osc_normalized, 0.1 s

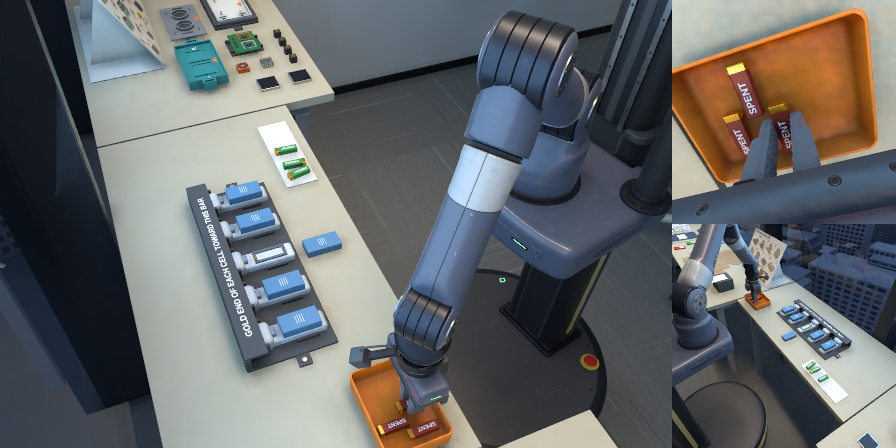R 497 195 28, -1 -1 -100, -21 -98 1, 15. Base. Camera 863 532 933, -38 -57 -73, -83 55 0

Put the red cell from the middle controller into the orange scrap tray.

[-0.001, 0.001, -0.007, 0.000, 0.000, 0.000, 0.82, 0.000, 0.000, 0.000]
